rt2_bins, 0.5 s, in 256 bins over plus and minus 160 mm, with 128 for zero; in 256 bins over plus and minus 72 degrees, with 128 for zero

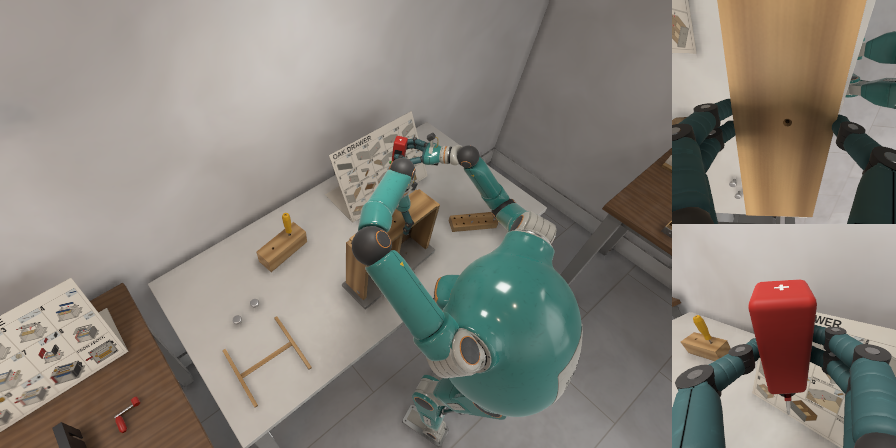R 551 -328 336, 94 25 -24, 26 -97 1, 35, tips 0 -26 144, 12 26 147, -12 26 146. L 417 -90 288, 0 0 -100, -98 21 0, 88, tips 0 53 146, 12 -51 147, -12 -51 147. Base. Camera 42 684 1403, 37 -47 -80, -79 -61 -2

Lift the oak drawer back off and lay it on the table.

0 128 128 128 128 128 128 215 128 128 128 128 128 128 128 128 128 127 128 137 128 128 128 108 128 128 128 128 128 128 128 128 128 128 128 128
